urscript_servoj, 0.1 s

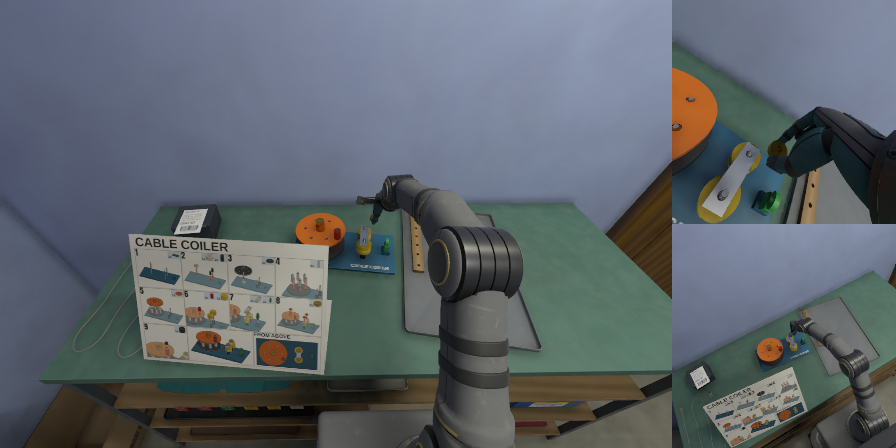R joints 6 36 9 79 -7 27 19, 649 31 126, 3 17 -98, 98 -18 0, 10, tips 13 24 104, 14 56 105, 6 38 53. Torso joints 516. Base. Camera 23 158 675, 74 -1 -68, -2 -100 0
servoj([0.1038, 0.6316, 0.1604, 1.3812, -0.1279, 0.4697, 0.3266])
rq_move(222)
set_thumb([0.013, 0.024, 0.104])
set_index([0.014, 0.056, 0.105])
set_middle([0.006, 0.038, 0.053])
set_torso([0.516])
set_base([0.000, 0.000, 0.0000])

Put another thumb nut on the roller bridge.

servoj([0.0213, 0.6459, 0.1175, 1.3862, -0.1565, 0.4465, 0.4051])
rq_move(255)
set_thumb([0.013, 0.033, 0.102])
set_index([0.014, 0.047, 0.103])
set_middle([0.006, 0.037, 0.053])
